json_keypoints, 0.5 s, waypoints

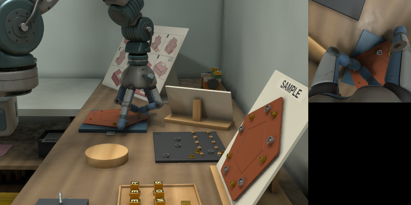R 520 34 23, 0 0 -100, -67 74 0, 1, tips 0 -10 128, 116 0 145, 0 10 127, -116 0 145. Base. Camera 81 -976 358, 42 87 -26, 90 -44 0
{"arm": {"points": [520.2, 33.5, 143.1, 527.4, 25.7, 23.1, 513.3, 41.4, 23.1], "thumb": [0.0, -10.1, 127.5], "index": [116.1, 0.0, 144.7], "middle": [0.0, 10.1, 127.2], "ring": [-115.5, 0.0, 145.3]}, "base": [0.0, 0.0, 0.000]}

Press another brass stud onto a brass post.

{"arm": {"points": [519.6, 32.2, 135.9, 526.6, 24.9, 16.0, 513.3, 39.8, 15.9], "thumb": [0.0, -9.3, 126.8], "index": [115.8, 0.0, 145.0], "middle": [0.0, 9.7, 126.2], "ring": [-115.4, 0.0, 145.4]}}
